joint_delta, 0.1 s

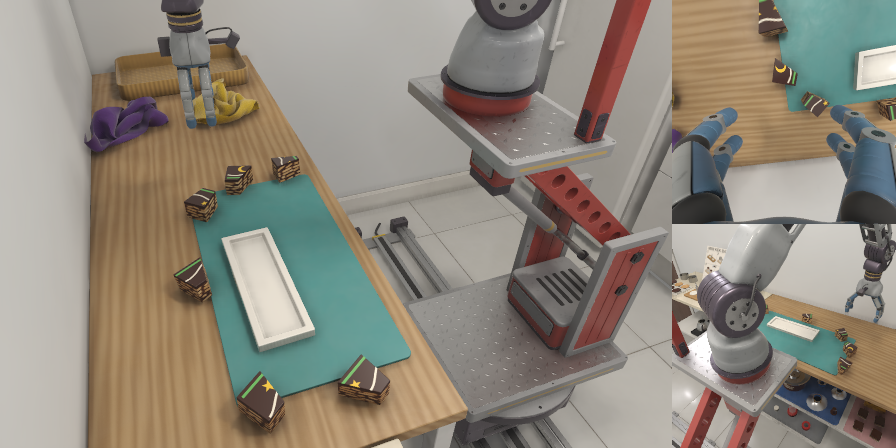R joints 23 39 106 0 35 -106, 688 -214 205, 0 0 -100, 12 99 0, 104, tips 18 -60 147, 18 60 147, -18 60 147, -18 -60 147. Torso joints 557. Base. Camera 758 756 651, -27 -74 -62, -94 34 0

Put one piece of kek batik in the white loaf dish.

R506537553500410542486t500505500i500489500m500489500r500511500 B500500500
